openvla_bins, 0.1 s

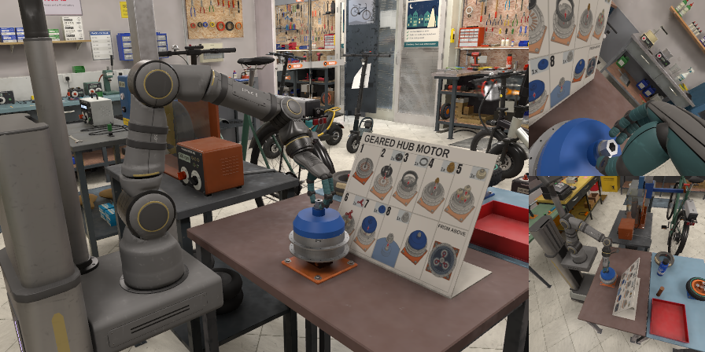R 125 58 1013, 3 95 30, 55 23 -80, 27, tips 13 20 104, 17 59 105, 3 60 105. Base. Camera 520, -4 -96 -29

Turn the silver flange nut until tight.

128 128 128 127 90 116 86 128 128 128 128 128 128 128 128 128 128 128 128
